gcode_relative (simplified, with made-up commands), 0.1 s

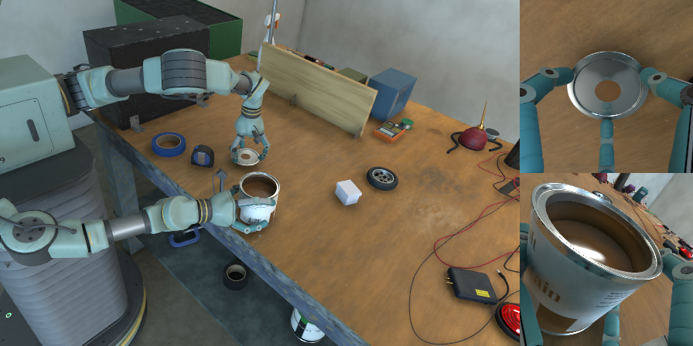R 562 405 66, 40 90 -17, 92 -40 0, 106, tips 0 -88 144, 36 31 148, -35 32 148. L 350 568 38, 0 0 -100, 0 -100 0, 84, tips 0 50 147, 43 -24 147, -44 -25 147. Camera 947 -125 722, -47 61 -64, 73 68 11

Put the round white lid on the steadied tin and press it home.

T1 G91 G1 X0.0 Y0.0 Z0.0 A0.0 B0.0 C0.0 S91.0
T2 G91 G1 X9.8 Y-8.2 Z17.9 A0.0 B0.0 C0.0 S69.0
T2 M100 (thumb) 0.0 -1.0 -0.5
T2 M100 (middle) 1.5 0.5 -0.5
